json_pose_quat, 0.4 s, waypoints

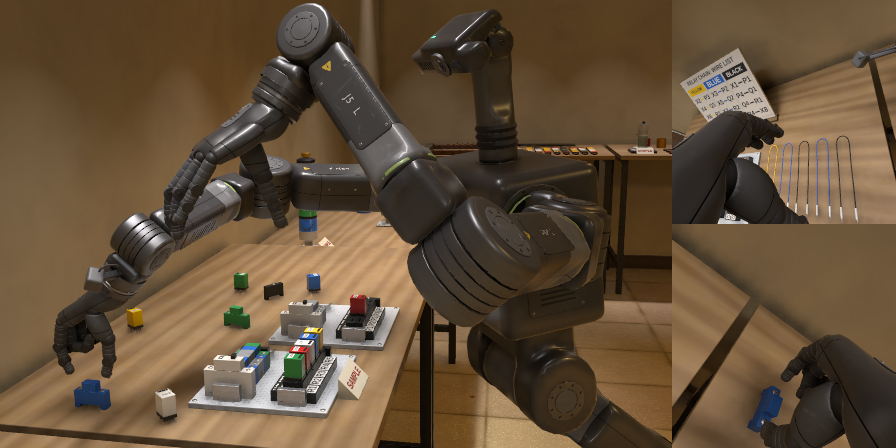R 684 -62 69, 0 0 -100, 87 -50 0, 31, tips 15 15 124, 15 79 125, 6 44 74, -10 40 66, -21 39 59. L 486 234 337, 0 0 -100, -100 0 0, 96, tips 15 12 123, 21 -106 124, 4 -106 125, -13 -107 122, -28 -104 102. Base. Camera 574 1070 502, -24 -95 -20, -97 25 -3
{"right": {"position": [0.684, -0.062, 0.069], "rotation": [0.001, 0.866, 0.500, -0.003], "gripper": 0.031, "thumb": [0.015, 0.015, 0.124], "index": [0.015, 0.079, 0.125], "middle": [0.006, 0.044, 0.074], "ring": [-0.010, 0.040, 0.066], "little": [-0.021, 0.039, 0.059]}, "left": {"position": [0.486, 0.234, 0.337], "rotation": [0.001, 0.707, -0.707, 0.001], "gripper": 0.096, "thumb": [0.015, 0.012, 0.123], "index": [0.021, -0.106, 0.124], "middle": [0.004, -0.106, 0.125], "ring": [-0.013, -0.107, 0.122], "little": [-0.028, -0.104, 0.102]}, "base": [0.000, 0.000, 0.000]}

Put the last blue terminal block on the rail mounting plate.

{"right": {"position": [0.681, -0.071, 0.051], "rotation": [-0.001, 0.866, 0.500, 0.001], "gripper": 0.023, "thumb": [0.015, 0.020, 0.124], "index": [0.015, 0.074, 0.125], "middle": [0.006, 0.044, 0.073], "ring": [-0.010, 0.040, 0.065], "little": [-0.021, 0.040, 0.059]}, "left": {"position": [0.487, 0.234, 0.337]}}
